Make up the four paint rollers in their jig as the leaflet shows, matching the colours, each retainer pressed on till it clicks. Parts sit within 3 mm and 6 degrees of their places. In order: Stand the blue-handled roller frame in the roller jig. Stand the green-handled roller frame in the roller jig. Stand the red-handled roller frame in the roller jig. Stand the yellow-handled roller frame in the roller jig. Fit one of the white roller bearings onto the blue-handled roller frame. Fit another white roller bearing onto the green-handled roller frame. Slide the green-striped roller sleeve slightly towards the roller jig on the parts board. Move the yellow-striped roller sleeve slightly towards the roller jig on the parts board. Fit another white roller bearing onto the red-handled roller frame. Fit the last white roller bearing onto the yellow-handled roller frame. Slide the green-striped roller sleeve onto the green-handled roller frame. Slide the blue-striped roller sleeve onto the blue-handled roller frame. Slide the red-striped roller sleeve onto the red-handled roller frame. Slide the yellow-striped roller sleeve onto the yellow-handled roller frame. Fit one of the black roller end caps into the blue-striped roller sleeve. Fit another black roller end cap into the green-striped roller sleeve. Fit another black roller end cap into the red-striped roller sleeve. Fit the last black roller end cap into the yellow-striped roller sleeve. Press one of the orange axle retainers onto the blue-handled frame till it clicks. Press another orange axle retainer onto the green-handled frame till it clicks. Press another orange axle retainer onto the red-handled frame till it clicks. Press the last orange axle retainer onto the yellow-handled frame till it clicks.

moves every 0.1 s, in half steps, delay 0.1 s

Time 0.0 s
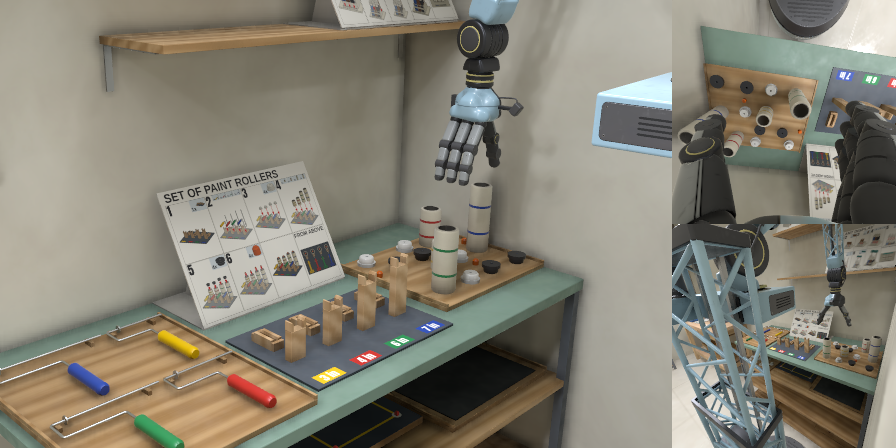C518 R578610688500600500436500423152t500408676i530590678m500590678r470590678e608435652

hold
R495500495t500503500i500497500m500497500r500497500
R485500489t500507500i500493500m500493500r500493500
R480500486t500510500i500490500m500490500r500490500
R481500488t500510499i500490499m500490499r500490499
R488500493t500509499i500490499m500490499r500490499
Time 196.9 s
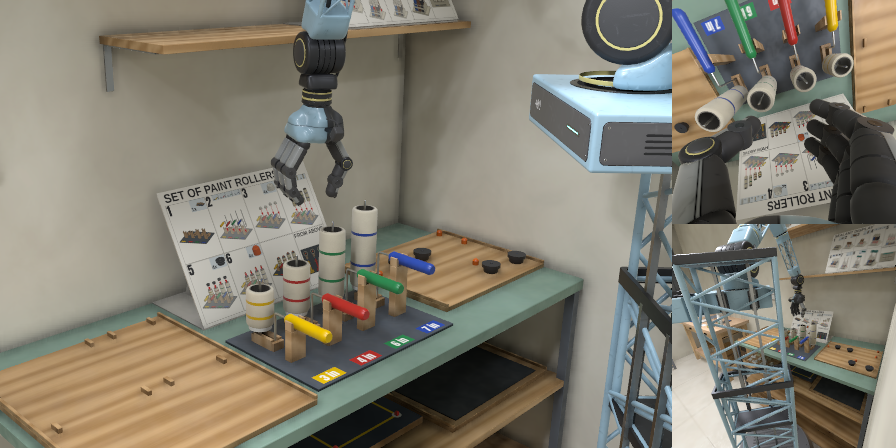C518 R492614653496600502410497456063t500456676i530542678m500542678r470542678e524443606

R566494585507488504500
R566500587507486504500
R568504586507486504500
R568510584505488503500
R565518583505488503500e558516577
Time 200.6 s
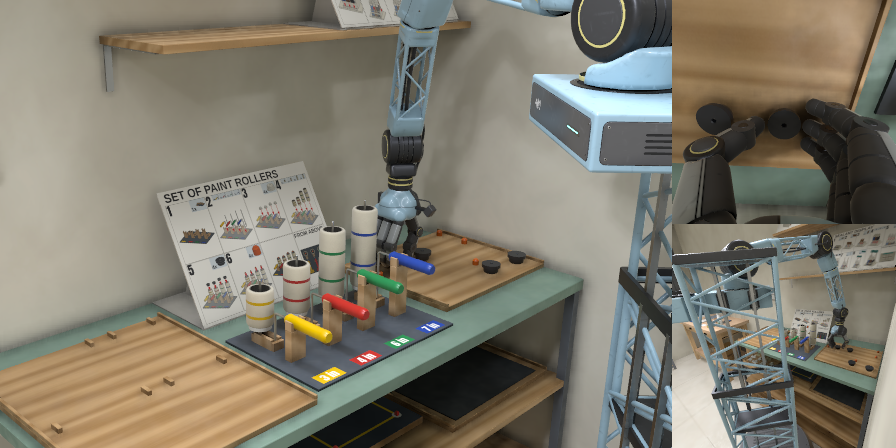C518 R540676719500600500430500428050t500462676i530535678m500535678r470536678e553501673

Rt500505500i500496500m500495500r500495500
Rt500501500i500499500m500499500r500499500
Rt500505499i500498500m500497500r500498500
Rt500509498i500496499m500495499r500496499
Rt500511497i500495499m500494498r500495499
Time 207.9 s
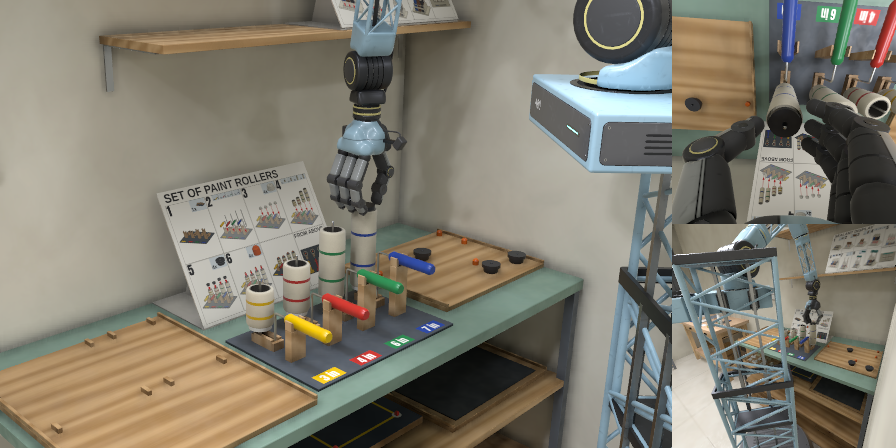C518 R518626673500600500430500428056t500460676i530538678m500539679r470538678e538449635

R500498498
R500482498
R502462501
R512446518500500502500
R528444539500500502500e535462493
R543458566503500503500
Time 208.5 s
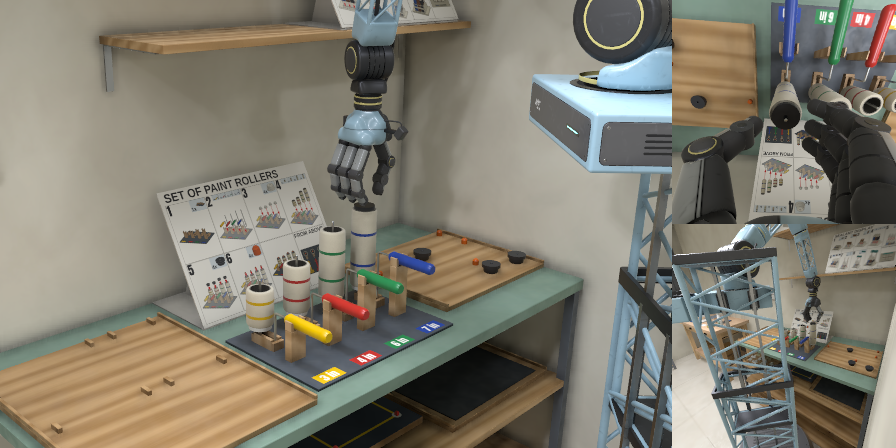C518 R518619674499600500430500428056t500459676i530539678m500539678r470539678e541444633

R553480582505500503500
R561498592505500503500
R561508592503500505500
R558526587
R555542581503500503500
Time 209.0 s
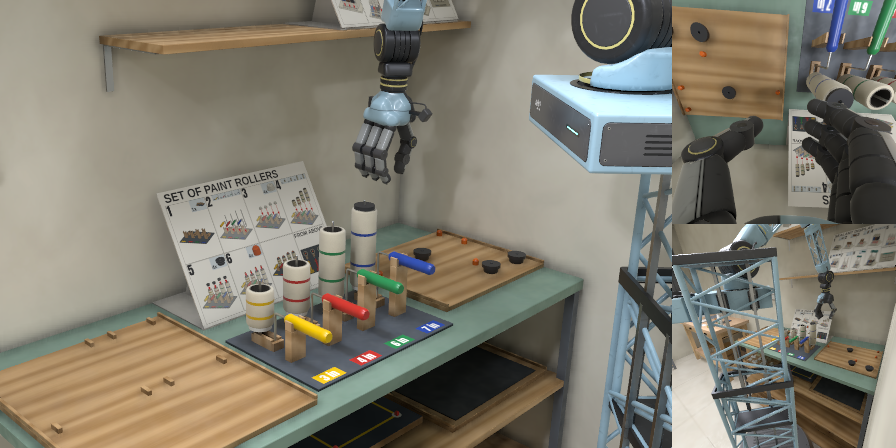C518 R532614696496600503431500428056t500459676i530539678m500539678r470539678e555443644

R547562575502500501500
R543574568e517570564
R539584559500500498500e506580558
R533588552
R530592548500502498500
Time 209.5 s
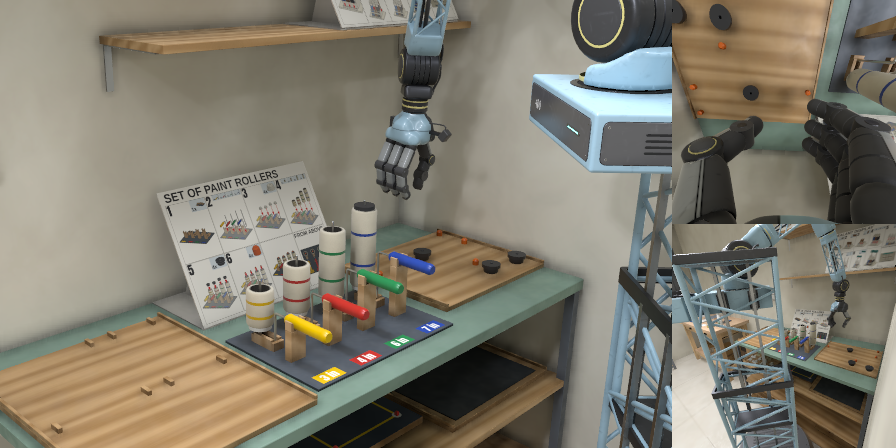C518 R545631716495600503431499428056t500459676i530539678m500539678r470539678e563460662

R530594548499502496500
R530594546499500496500
R529592544500500498500
R526582541500500498500
R523568536500500498500
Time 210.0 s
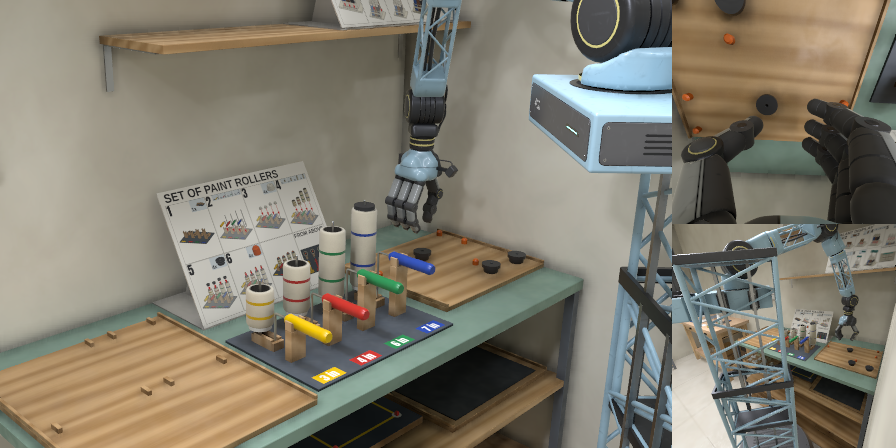C518 R553656729499600501430499428056t500459676i530539678m500539678r470539678e565485675

R514548523
R510530514
R506512507
R502504501500500500500
hold
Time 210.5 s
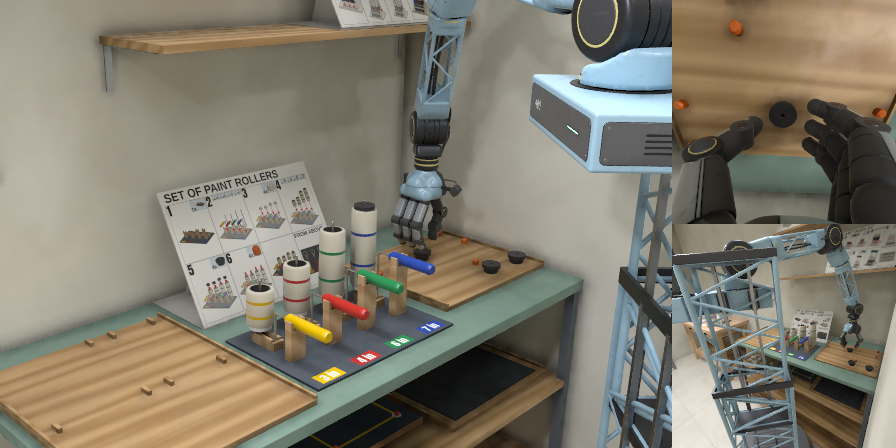C518 R557668735499600500430500428056t500459676i530539678m500539678r470539678e568498679

hold
hold
R500518500e492518500
R502536500
R502540500
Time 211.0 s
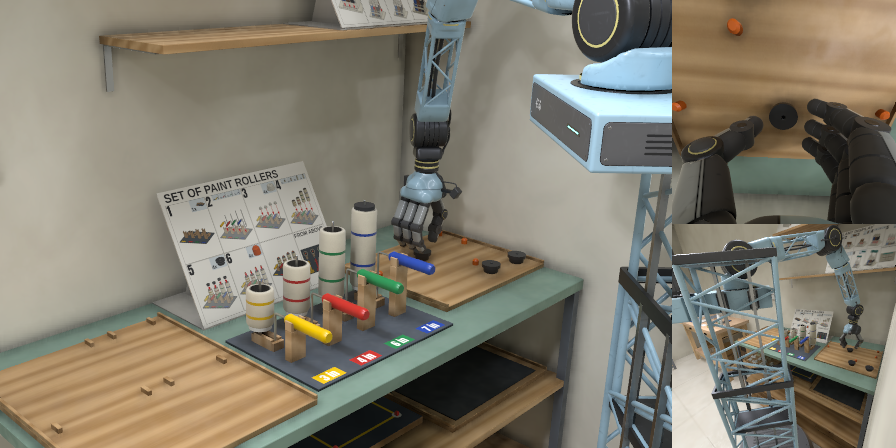C518 R557671735500600499430499428056t500459676i530539678m500539678r470539678e567500679

R500530502
hold
R500504498
hold
hold
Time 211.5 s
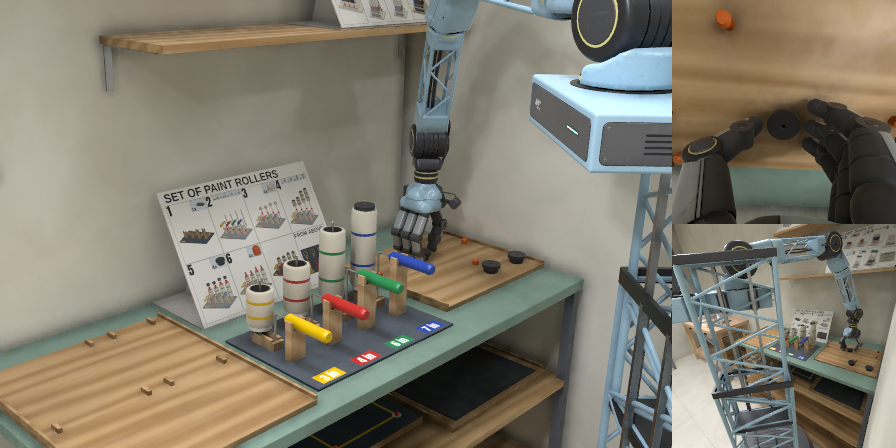C518 R557676735500600500430499428056t500459676i530539678m500539678r470539678e567506680

Rt500502500i500499500m500499500r500499500
Rt500505500i500495500m500495500r500495500
Rm500492500r500492500
Rt500505500i500495500m500495500r500495500
Rt500505500i500495500m500496500r500495500
Rt500505500i500495500m500496500r500496500
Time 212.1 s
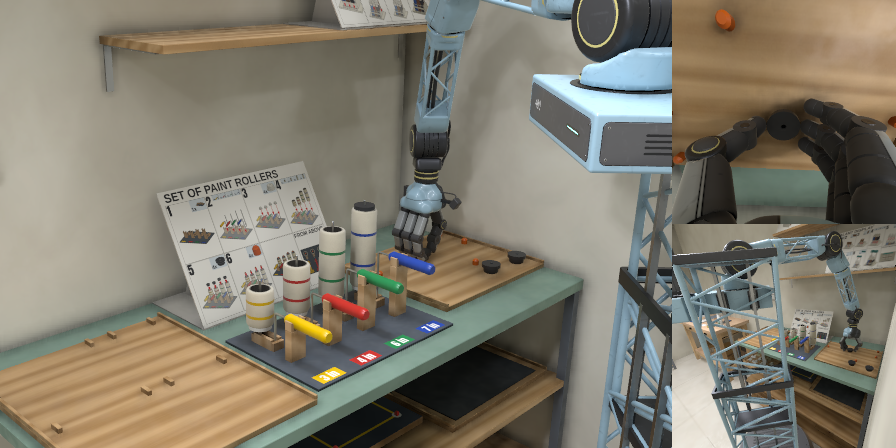C518 R557676735500600500430499428045t500464676i530534678m500532678r470533678e567506680

Rt500502500i500499500m500499500r500499500
Rt500505499i500499500m500497500r500499500
Rt500509497i500498499m500495499r500497499
Rt500511497i500497499m500494499r500496499
Rt500511497i500495499m500491498r500495499
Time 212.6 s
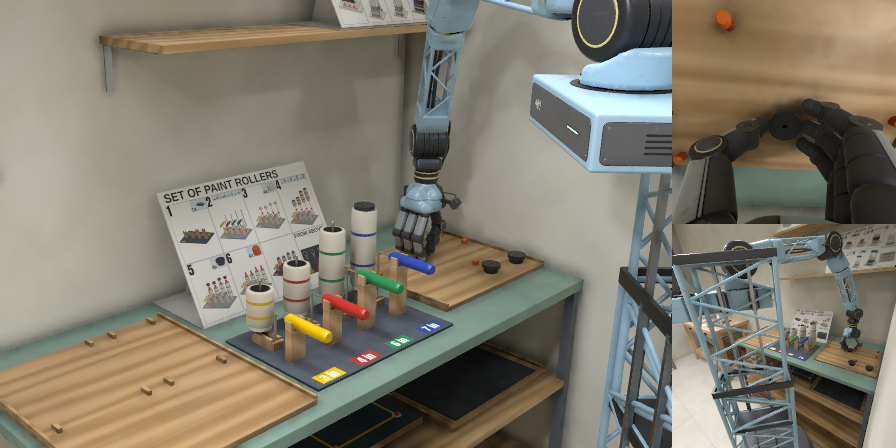C518 R557676735500600500430499428041t500469675i530529677m500533678r470528677e567506680

Rt500509498m500489498
Rt500507499
Rt500506499m500491498
Rt500505499
R500498500t500503500i500501501m500492499r500501501
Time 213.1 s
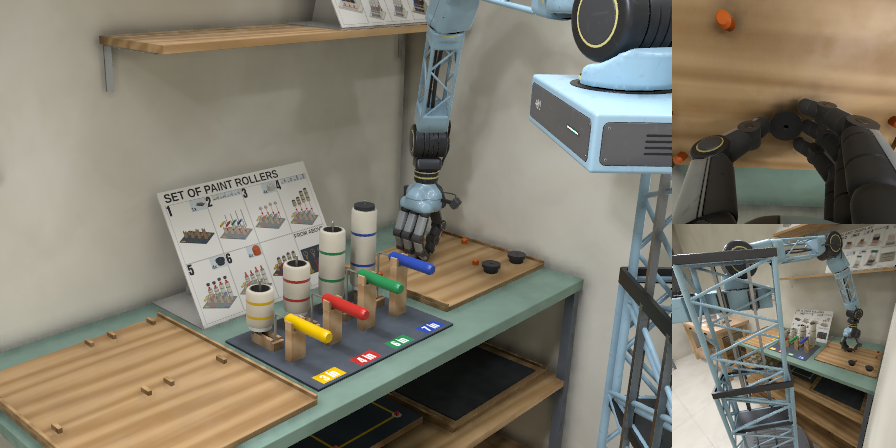C518 R557676735499600500430499428041t500470675i530526677m500534679r470525677e567506680

R500480498t500502500i500502501m500493499r500502501
R497460495t500502500
R488436482502502501500t500502499i500502500r500502500
R476420469t500501500i500502500m500495499
R467412457500504502500
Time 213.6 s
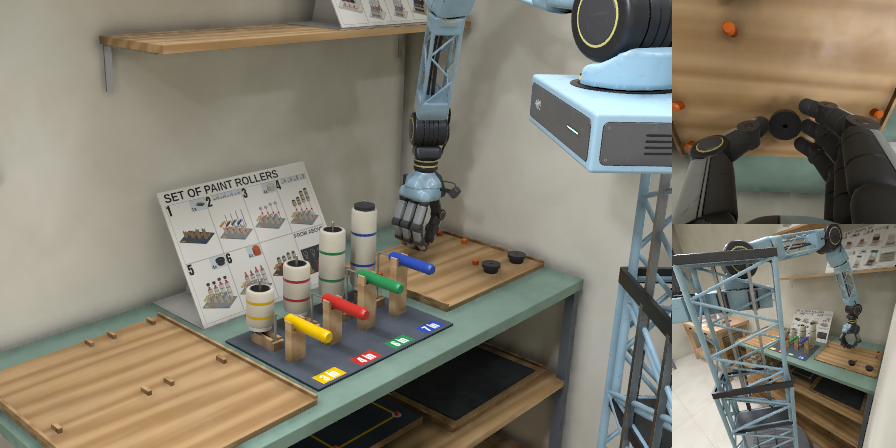C518 R555666732499600501430500429042t500468676i530528678m500533679r470527678e567498678

R461414450500506502500m500494498
R461416448500506502500t500503499e471412456
R461416448502504501500t500504499
R461416448500504502500t500505499i500499500m500494499r500499500
R461416448500506502500
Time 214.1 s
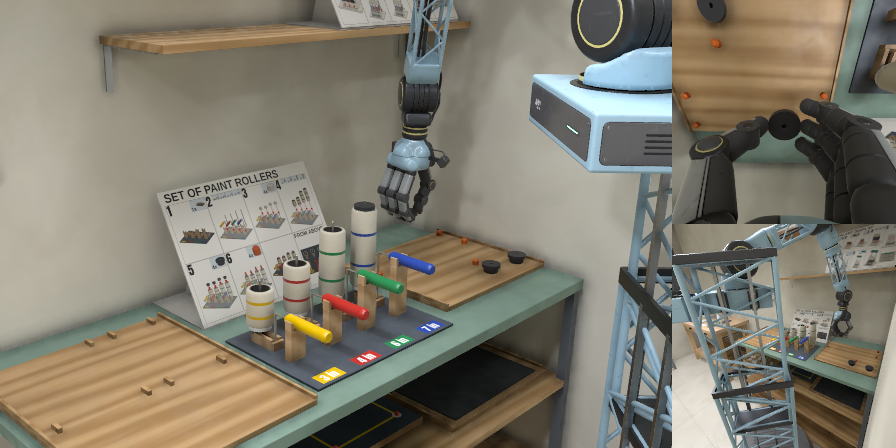C518 R545643719497600504427500432042t500467676i530529678m500532678r470528678e561473668

R461418448500506502500t500505499
R458420444500504502500m500493499
R454428439500506502500m500494499
R450436436498506500500t500504499e465442430
R444446429498506500500t500503499e456452428
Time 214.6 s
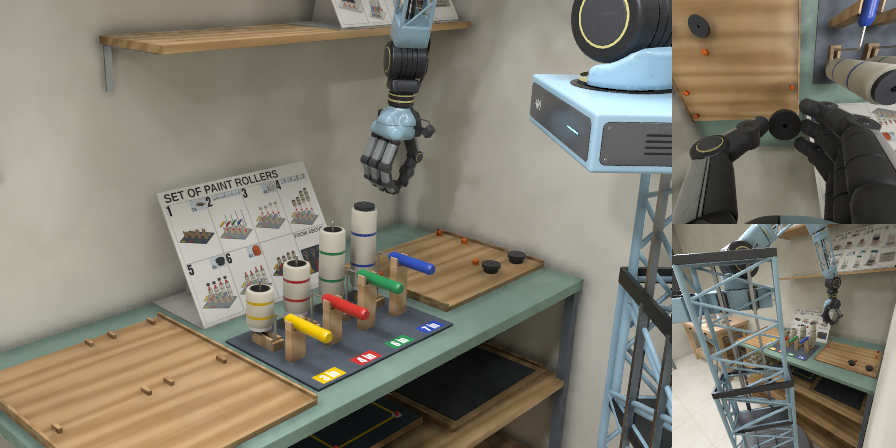C518 R534622704494600505423499436042t500468676i530528678m500532679r470527677e557451652

R438456424498508499500e453460427
R438470420497508497500m500495499e448474430
R437484419495508497500e444484431
R435496419495508497500m500494499e441494436
R433504419495508495500e442502438
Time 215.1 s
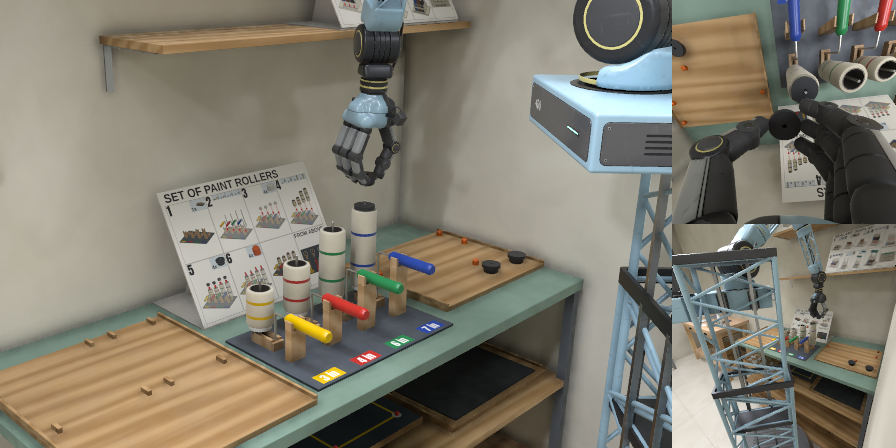C518 R516613680496600503418499443042t500467676i530528678m500532679r470527677e541442630

R437514419495508495500e441512444
R440524422495508497500
R449530434498506499500
R461534450498504499500
R474528469
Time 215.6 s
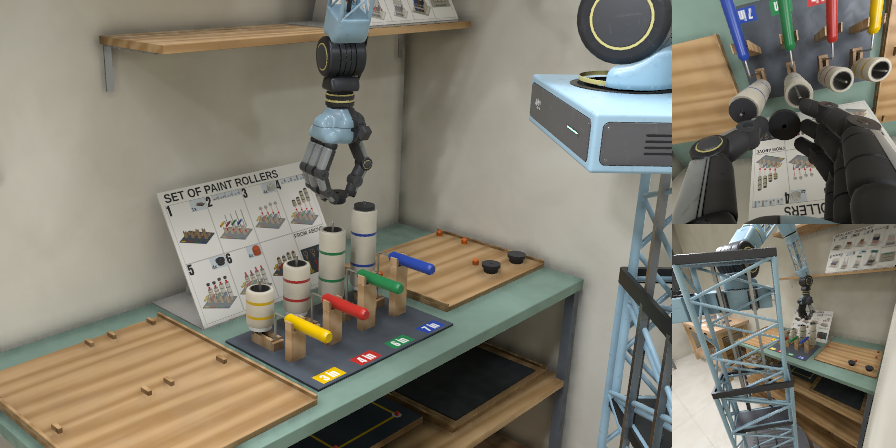C518 R502619662499600500415500448042t500467676i530528678m500532679r470527677e529445620

R486520483500502500500
R494510491
hold
hold
hold
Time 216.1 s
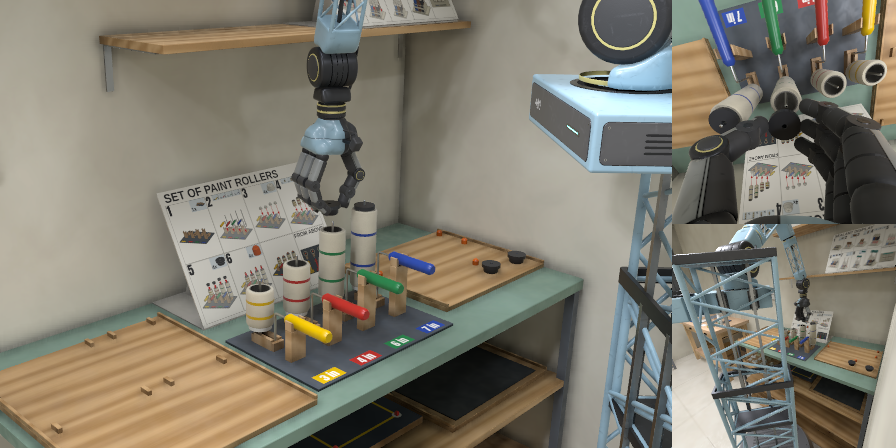C518 R499623659500600500414500449042t500467676i530528678m500532679r470527677e525449617

hold
hold
R501500498
R503502495499500502500
R504504491
R506502490499500502500
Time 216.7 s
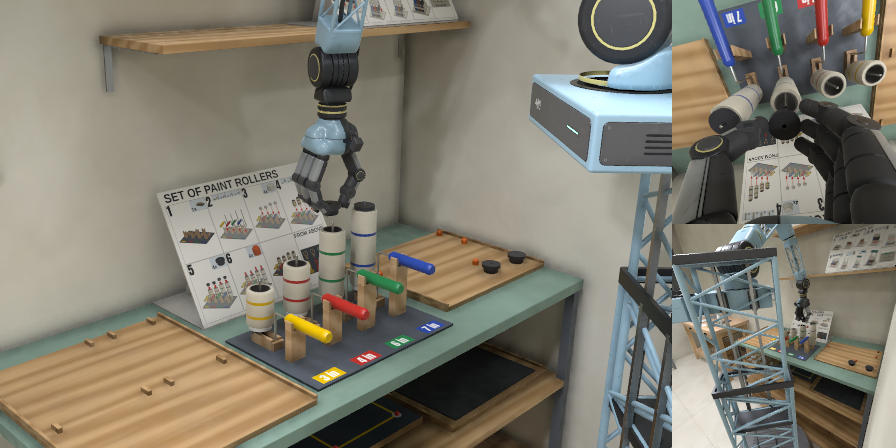C518 R499623659499600499414499449042t500467676i530528678m500532679r470527677e526448618

R506502490
R506504490499500502500
R506504490
R504504493499500502500
R503504495
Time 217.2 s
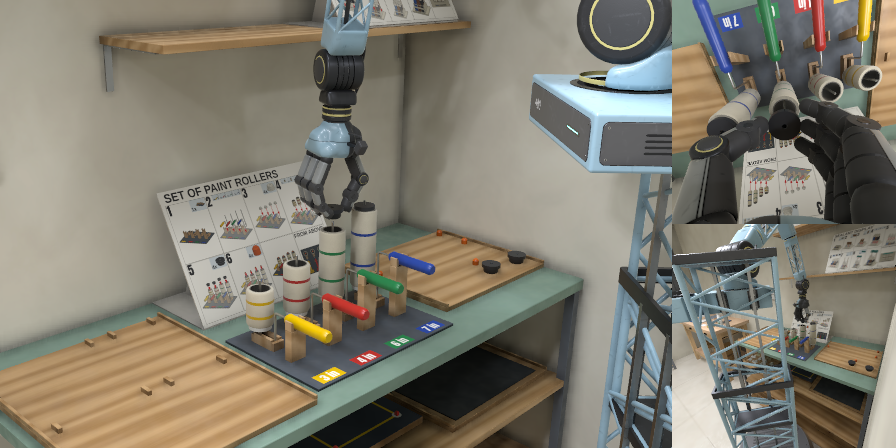C518 R501624656497600498414497449042t500467676i530528678m500532679r470527677e528448621

R501506498
R500510500
R500512500
R500510500
R500510498
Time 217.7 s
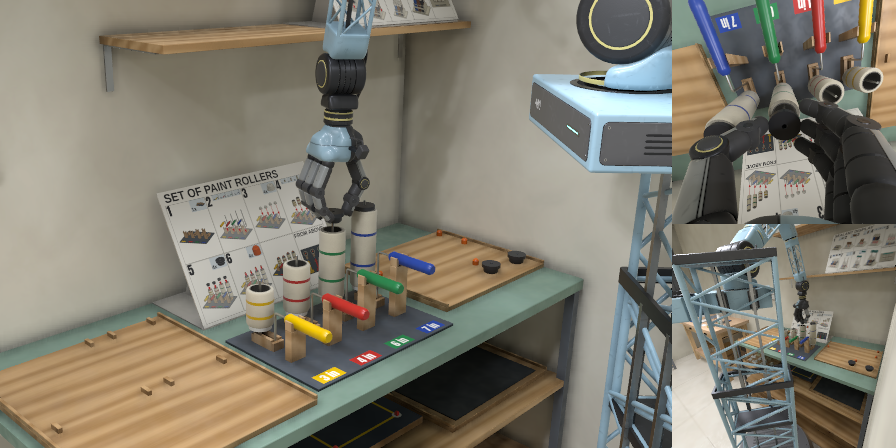C518 R501626655497600498414496449042t500467676i530528678m500532679r470527677e528449623

R500510498
R500512500
R498512500
R498512499500500498500
R500510498
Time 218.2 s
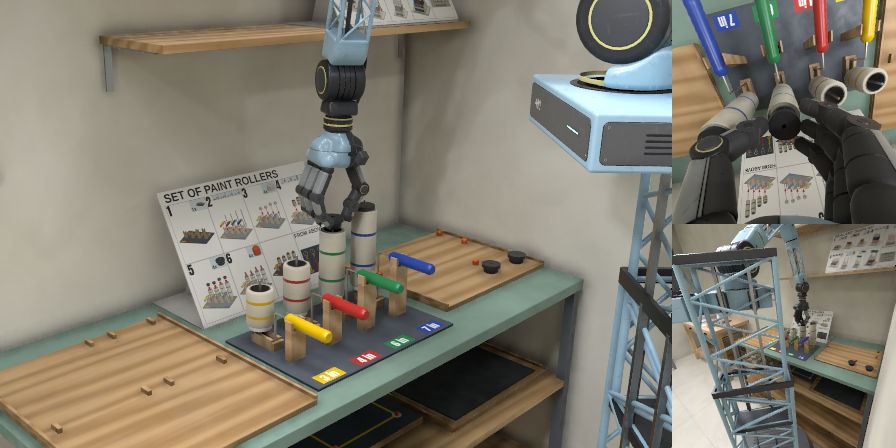C518 R501629655497600498414496449042t500467676i530528678m500532679r470527677e527451624

R500510498502500500500
R500510500502500500500
R500512498
R500510498
hold
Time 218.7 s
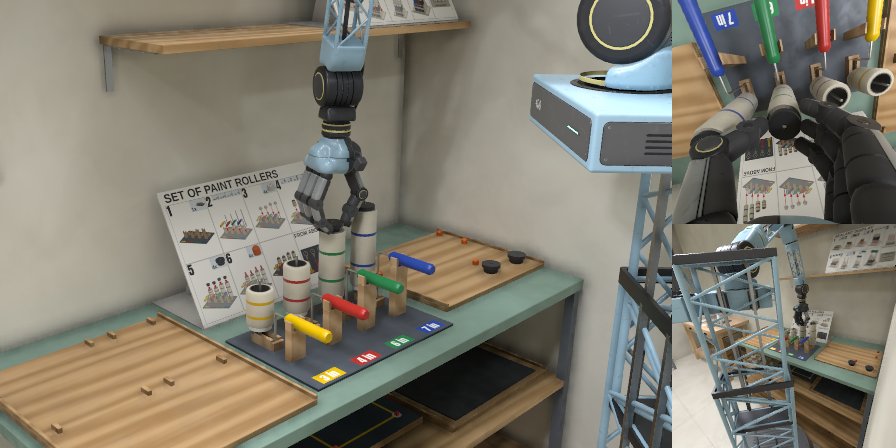C518 R500633655498600498414497449042t500467676i530528678m500532679r470527677e525454624

hold
hold
hold
Rt500502500m500496499
Rt500501500m500499500
Rt500499500i500501500m500501500r500501500
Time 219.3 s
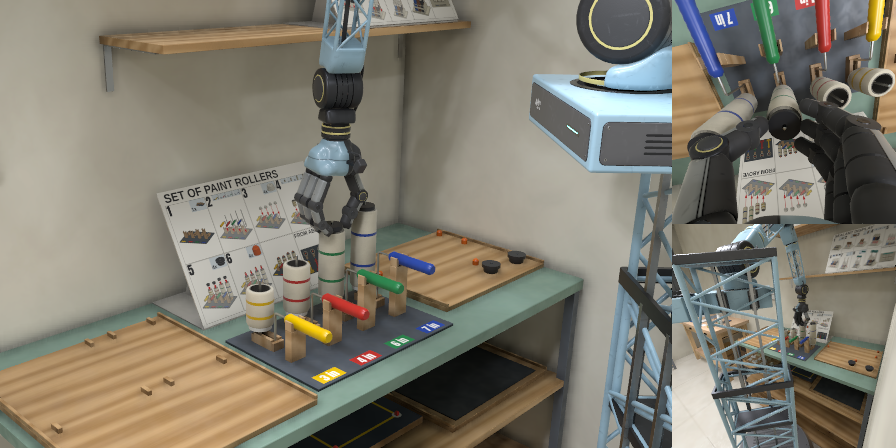C518 R500633655498600499414497449042t500467676i530528678m500532679r470527677e525454624

hold
Rt500499500i500502500m500501500r500502500
Rt500498500i500502500m500501500r500502500
Rt500495500i500505500m500504500r500505500
Rt500493499i500509500m500507499r500510500
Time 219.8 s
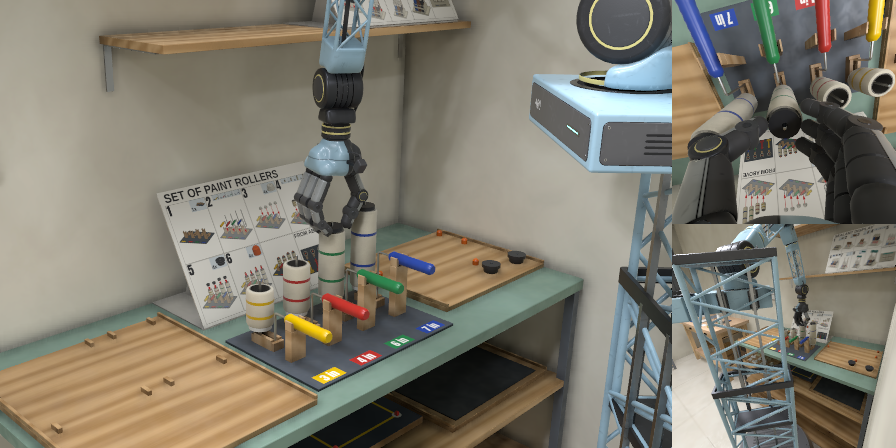C518 R501633655498600499414497449046t500465676i530530678m500534679r470529678e525454624

Rm500505499
hold
Rt500498500
hold
R500490500m500499500
R500472500
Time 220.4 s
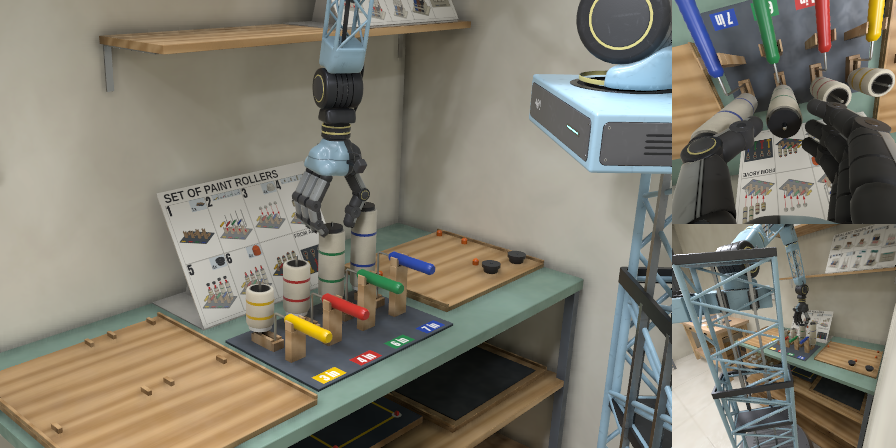C518 R500633655498600499414497449058t500459676i530538678m500540678r470538678e525454624

R507450504
R526432514e527448475
R548430528e540444486
R570444543500500498500e552454510
R585462554
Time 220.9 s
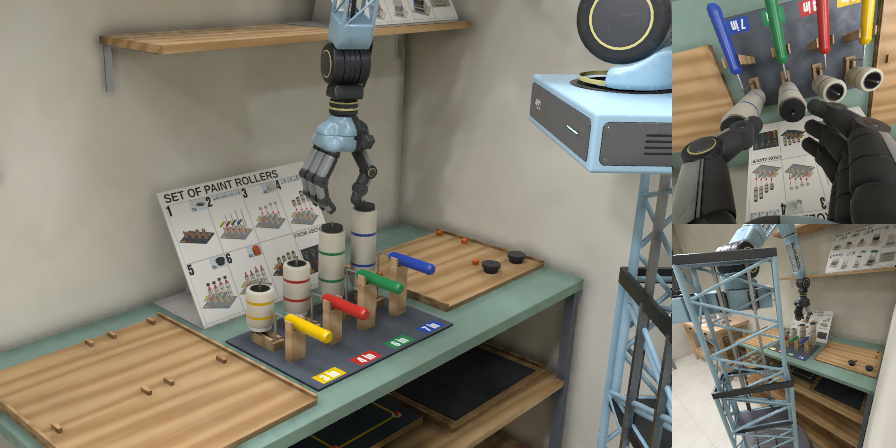C518 R506619658497600499414497449057t500459676i530538678m500539678r470539678e531443620

R592478558
R594488557
R596496555
R596500557501500498500
R597502559
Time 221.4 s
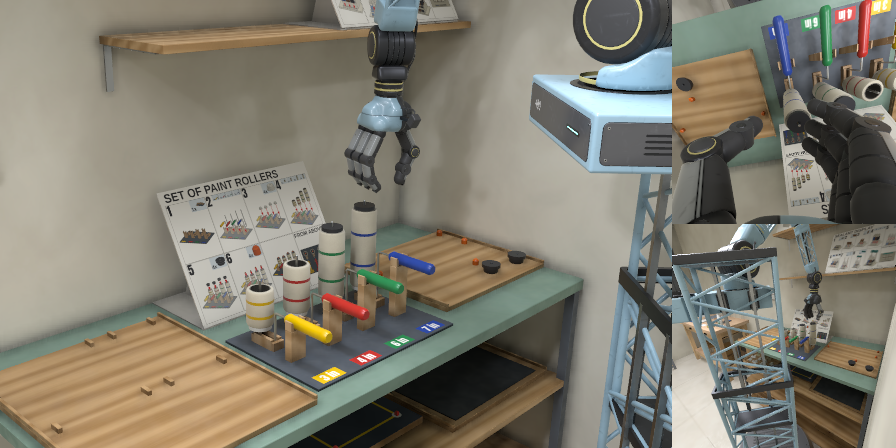C518 R530613673498600499414498449057t500459676i530539678m500539678r470539678e549437633

R594510557e553508551
R594520556e552516555
R591532554e554526561
R586544551
R580558549
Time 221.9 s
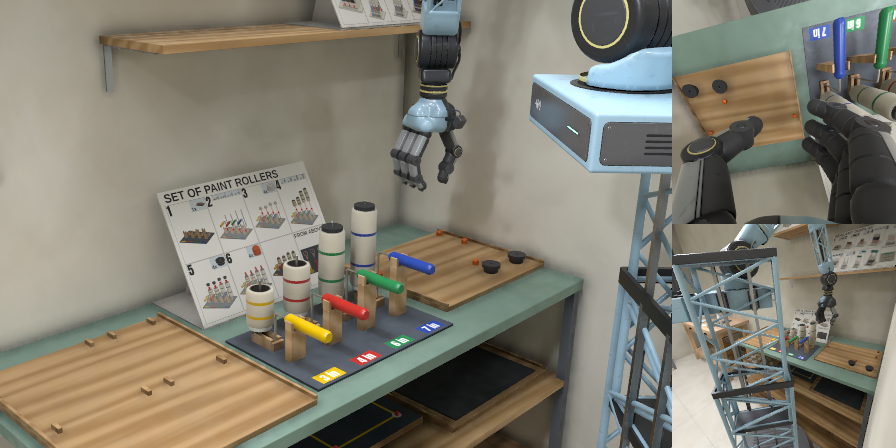C518 R558619690499600499414498449057t500459676i530538678m500539678r470539678e567443651

R572568544
R568576541502500500500
R563582538
R562584534
R560586535502500500500
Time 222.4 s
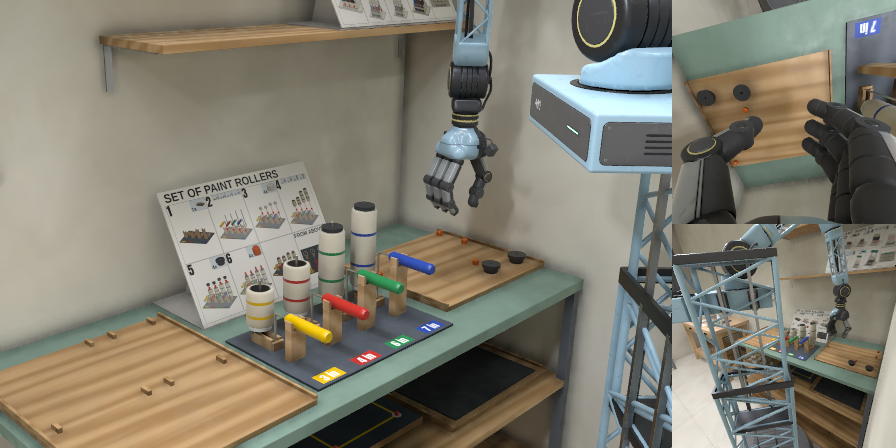C518 R576639702499600499414499449057t500459676i530538678m500539678r470539678e581461670

R560586535
R558584537
R556578534
R550570529
R538554522502500500500e524554521
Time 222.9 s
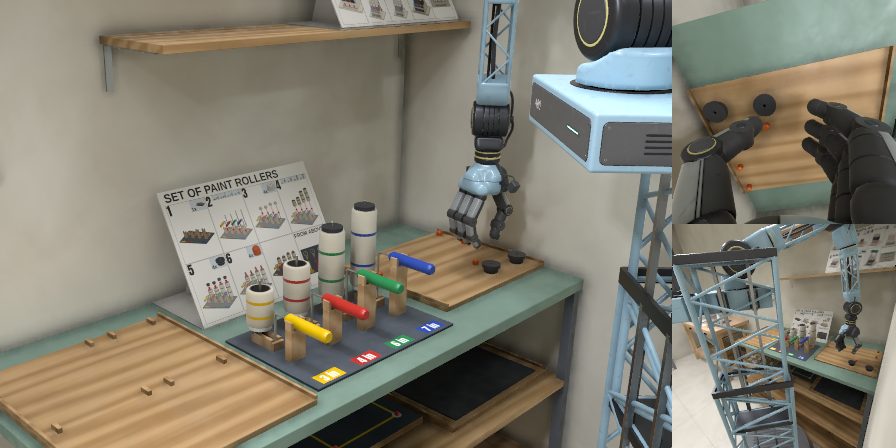C518 R591659711500600499414499448057t500459676i530539678m500539678r470539678e591479680

R524536515
R512518507
R506508501
hold
hold
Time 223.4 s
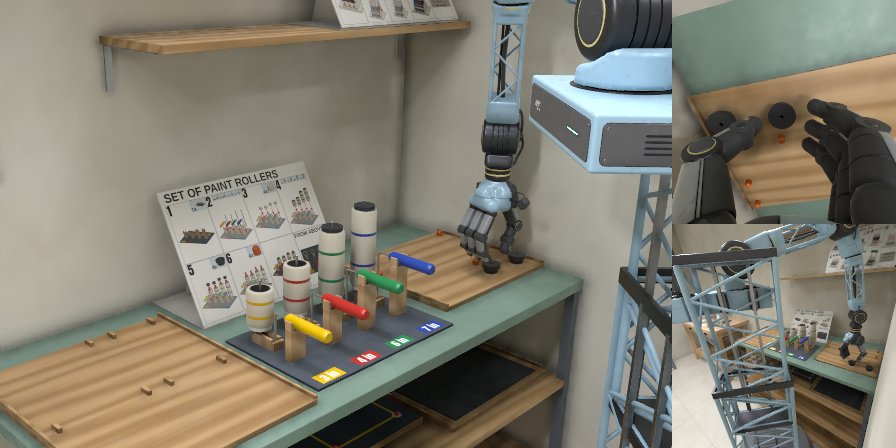C518 R597669714500600500414500448057t500459676i530538678m500539678r470539678e595488684

hold
R500498500
hold
hold
R500500500
R502508501
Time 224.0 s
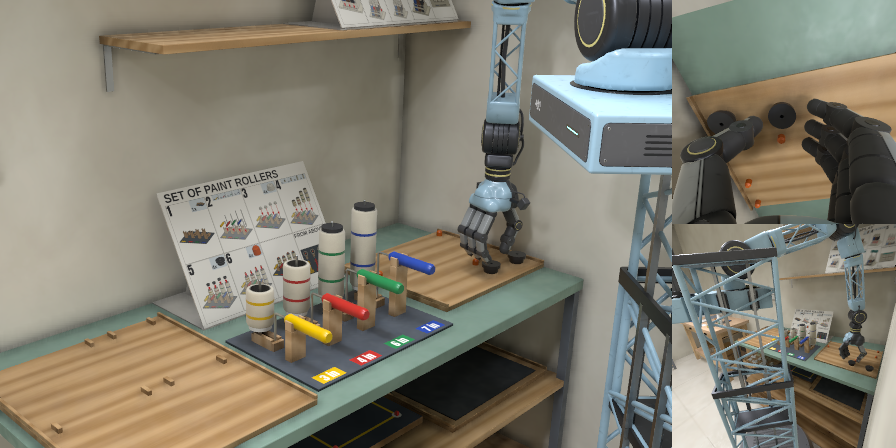C518 R597668714500600500414500448057t500459676i530538678m500539678r470539678e595488684

R503526503
R503536503
R502534501
R500522500
R500510500
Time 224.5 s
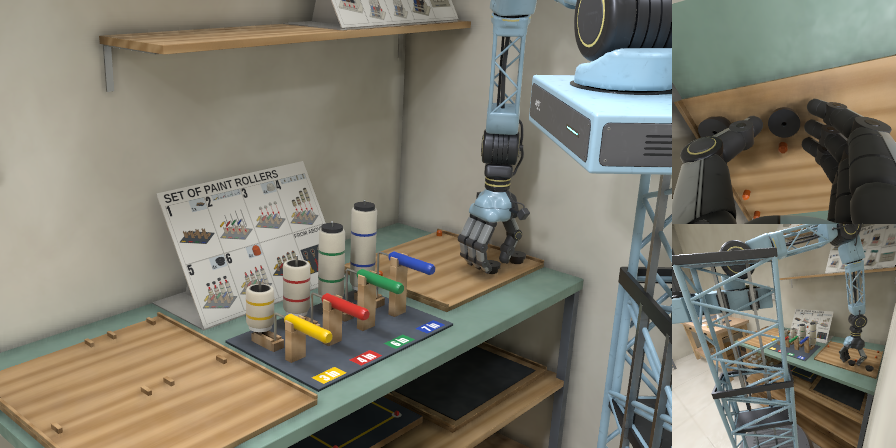C518 R597675715500600500414500448057t500459676i530538678m500539678r470539678e596494685

hold
hold
Rt500501500i500499500m500499500r500499500
Rt500505500i500496500m500495500r500496500
Rt500508500r500492500
Rt500505500i500496500m500495500r500496500
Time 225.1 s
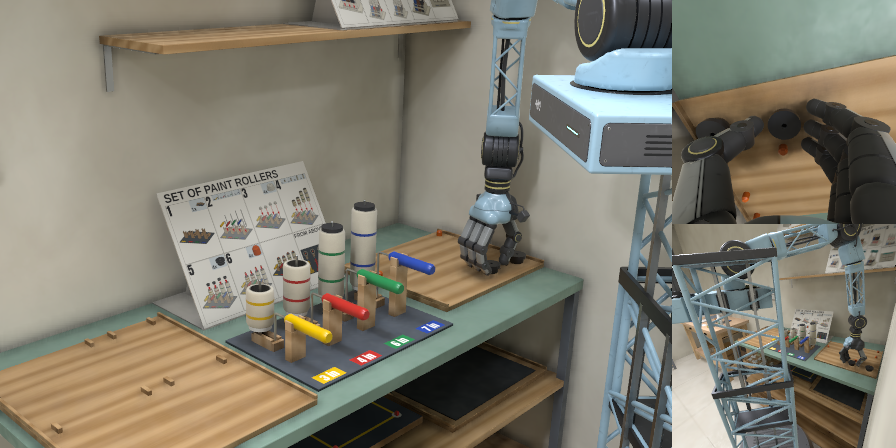C518 R597676715500600500414500448053t500461676i530537678m500536678r470537678e596495686

Rt500505500i500496500m500495500r500496500
Rt500505500i500496500m500495500r500496500
Ri500496500
Rt500502500i500500501m500499500r500501500
Rt500505499i500499500m500497499r500499500
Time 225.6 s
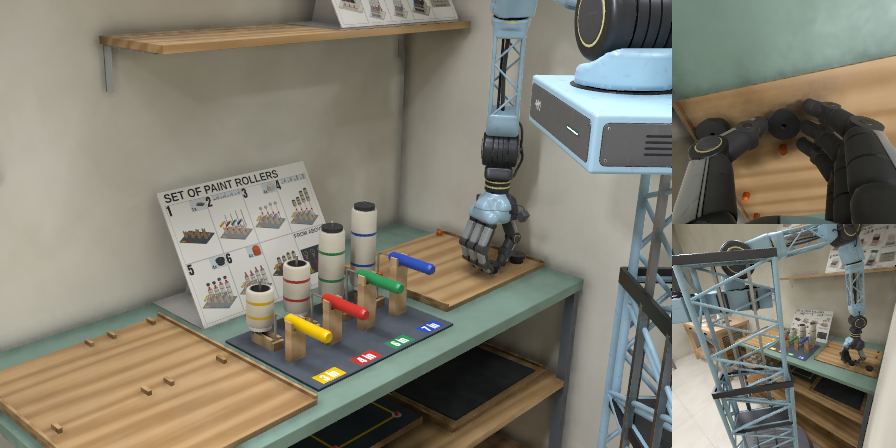C518 R597676715500600500414500448042t500467676i530531678m500532678r470530678e596495686

Rt500509497i500497499m500494498r500498499
hold
Rt500509497i500495499m500492498r500496499
Rt500507499i500497500r500497500
Rm500490498
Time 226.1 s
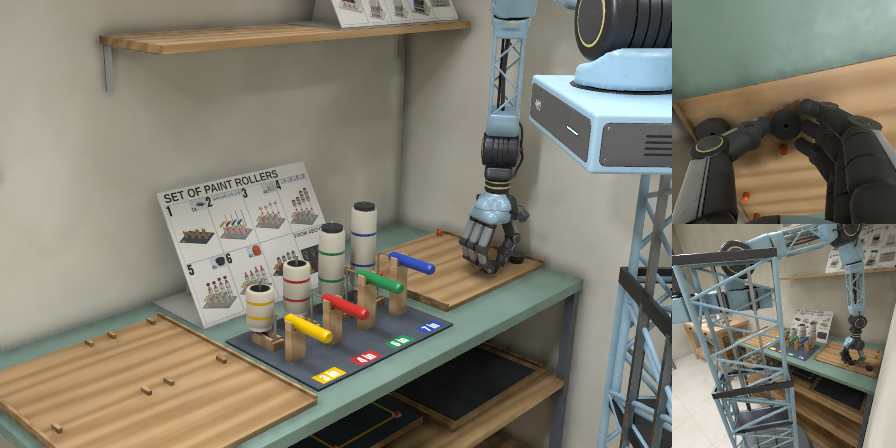C518 R597676715500600500414500449040t500470675i530527677m500533678r470527677e596495686

hold
R500496500t500505499m500492499
R500482498t500503499i500501500m500493499r500501500
R497462497t500502499i500502500
R483438490500502500500t500501500m500494499r500502501
